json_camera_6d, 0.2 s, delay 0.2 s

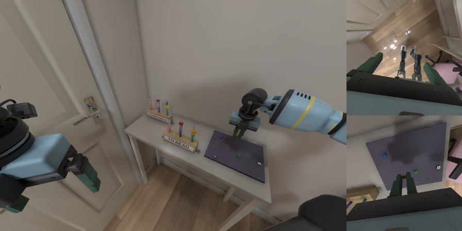R 317 101 575, 0 80 60, 87 29 -39, 13. L -210 143 212, 0 80 60, 97 -15 21, 110. Base. Camera 1338, 0 -80 -60
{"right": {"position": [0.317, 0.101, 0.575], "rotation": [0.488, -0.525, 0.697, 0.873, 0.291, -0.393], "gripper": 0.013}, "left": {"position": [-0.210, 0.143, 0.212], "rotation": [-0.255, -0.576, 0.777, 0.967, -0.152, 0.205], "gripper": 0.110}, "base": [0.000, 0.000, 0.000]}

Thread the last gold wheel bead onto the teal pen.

{"right": {"position": [0.223, 0.065, 0.554], "rotation": [0.476, -0.524, 0.707, 0.880, 0.285, -0.381], "gripper": 0.008}, "left": {"position": [-0.210, 0.143, 0.212], "rotation": [-0.255, -0.576, 0.777, 0.967, -0.152, 0.205], "gripper": 0.110}, "base": [0.000, 0.000, 0.000]}
